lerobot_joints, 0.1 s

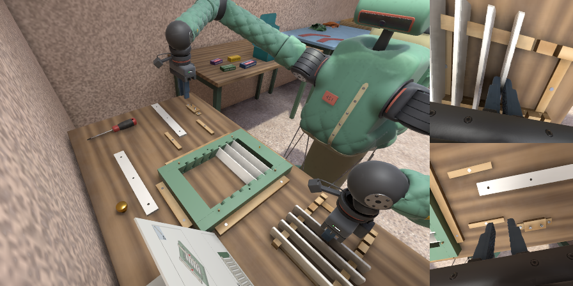R joints 132 57 -123 110 -69 85 -140, 702 -340 158, 0 1 -100, 11 -99 -1, 22. L joints 107 64 -103 125 97 -88 -25, 617 303 37, 0 1 -100, -100 -10 0, 6. Torso joints 465. Camera 990 321 532, -42 -62 -67, -84 54 3
{"right_j1.pos": 131.8, "right_j2.pos": 56.9, "right_j3.pos": -123.2, "right_j4.pos": 110.4, "right_j5.pos": -68.6, "right_j6.pos": 85.3, "right_j7.pos": -140.0, "right_grip.pos": 20, "left_j1.pos": 107.3, "left_j2.pos": 64.4, "left_j3.pos": -103.4, "left_j4.pos": 125.3, "left_j5.pos": 96.7, "left_j6.pos": -87.6, "left_j7.pos": -24.5, "left_grip.pos": 5, "t1.pos": 464.6}

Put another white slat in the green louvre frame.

{"right_j1.pos": 131.9, "right_j2.pos": 56.9, "right_j3.pos": -123.2, "right_j4.pos": 110.5, "right_j5.pos": -68.6, "right_j6.pos": 85.3, "right_j7.pos": -139.9, "right_grip.pos": 20, "left_j1.pos": 108.3, "left_j2.pos": 64.4, "left_j3.pos": -102.2, "left_j4.pos": 125.1, "left_j5.pos": 98.2, "left_j6.pos": -89.0, "left_j7.pos": -24.6, "left_grip.pos": 0, "t1.pos": 464.6}
